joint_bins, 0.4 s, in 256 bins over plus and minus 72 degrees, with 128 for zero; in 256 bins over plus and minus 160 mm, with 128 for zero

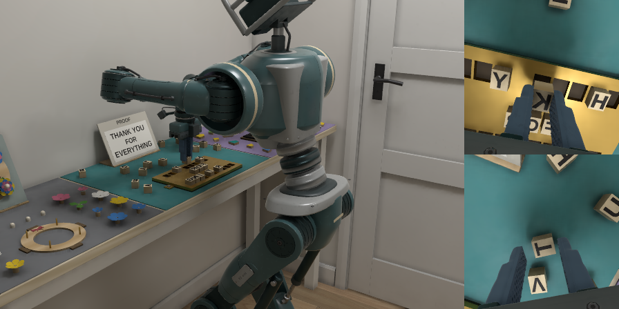R joints 96 39 -112 94 -90 63 -159, 514 -176 43, 13 9 -99, 56 -83 0, 36. L joints 93 14 -104 106 -91 77 92, 367 -7 52, 0 0 -100, 0 -100 0, 19. Torso joints 349. Base. Camera -713 1284 609, 54 -78 -31, -82 -57 0

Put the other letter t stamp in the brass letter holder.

125 127 127 126 126 125 126 39 125 128 126 128 125 125 128 21 128 128 128 128
